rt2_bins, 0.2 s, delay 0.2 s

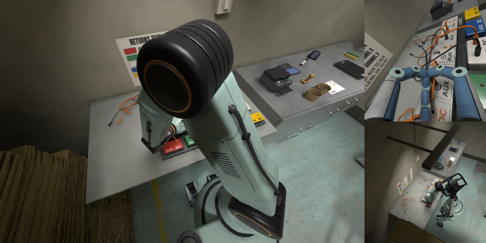R 374 32 987, 50 -80 -33, -58 -3 -82, 0, tips 0 -2 134, 9 9 134, -7 5 133. Base. Camera 39 189 1503, 51 -17 -85, -31 -95 0

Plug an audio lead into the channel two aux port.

0 129 128 125 128 128 128 255 128 128 128 128 128 128 128 128 128 128 128 128
